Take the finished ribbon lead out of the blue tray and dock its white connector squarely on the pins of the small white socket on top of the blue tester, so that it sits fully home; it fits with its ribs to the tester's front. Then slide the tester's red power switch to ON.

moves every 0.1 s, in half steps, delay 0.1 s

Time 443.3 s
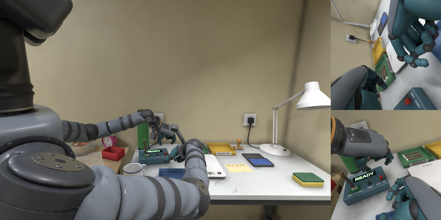C512 R508594428432568528543506590014t517526607i517568608m506543574r490540566l479539560e518563327 L508585457492587549401501484029t515483625i515423625m506456574r490460566l478461559e425557414

L501474486
L499488492
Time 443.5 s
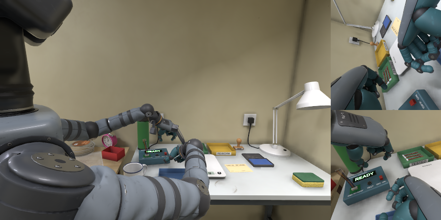C512 R508594428432568528543506590014t517526607i517568608m506543574r490540566l479539560e518563327 L508580455492587549401501483029t515483625i515423625m506456574r490460566l478461559e426555415

hold
hold
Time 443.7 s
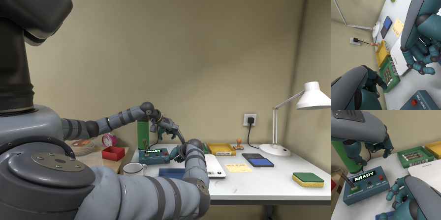C512 R508594428432568528543506590014t517526607i517568608m506543574r490540566l479539560e518563327 L508578454492587549401500484029t515483625i515423625m506456574r490460566l478461559e426555415

hold
hold
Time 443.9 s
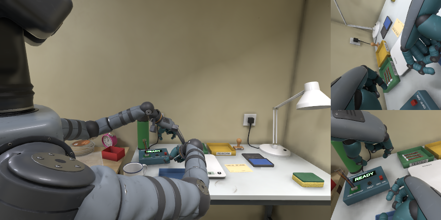C512 R508594428432568528543506590014t517526607i517568608m506543574r490540566l479539560e518563327 L508578454492587549401500483029t515483625i515423625m506456574r490460566l478461559e426555415

hold
hold
